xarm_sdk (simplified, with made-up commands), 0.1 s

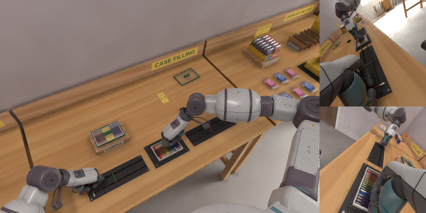R 627 -218 18, -3 0 -100, 12 99 0, 0, tips 24 50 133, 28 65 135, 9 54 84. L 631 195 12, -2 0 -100, -4 100 0, 0, tips 24 -44 133, 27 -72 135, 9 -55 93. Base. Camera 200 160 1025, 51 -35 -79, -53 -85 3
right.set_servo_cartesian([627.2, -217.9, 18.1, -179.7, -1.4, 172.8])
right.set_gripper_position(0)
right.move_thumb(24.0, 49.8, 133.0)
right.move_index(27.7, 65.1, 135.4)
right.move_middle(8.9, 54.3, 83.5)
left.set_servo_cartesian([630.6, 194.5, 11.8, -179.9, -1.1, -177.6])
left.set_gripper_position(0)
left.move_thumb(23.9, -44.1, 132.8)
left.move_index(26.9, -72.2, 135.2)
left.move_middle(9.0, -54.7, 92.8)
base.move(0.0, 0.0, 0.0)

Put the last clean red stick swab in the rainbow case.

right.set_servo_cartesian([627.6, -218.0, 13.3, -179.7, -1.5, 172.6])
right.move_thumb(24.2, 52.0, 131.6)
right.move_index(28.1, 62.4, 134.0)
right.move_middle(8.8, 54.3, 83.7)
left.set_servo_cartesian([630.2, 194.5, 9.0, -180.0, -1.0, -177.6])
left.move_thumb(23.9, -49.1, 132.8)
left.move_index(26.9, -67.2, 135.2)
left.move_middle(8.9, -54.8, 92.9)
base.move(-0.1, 0.0, 0.0)
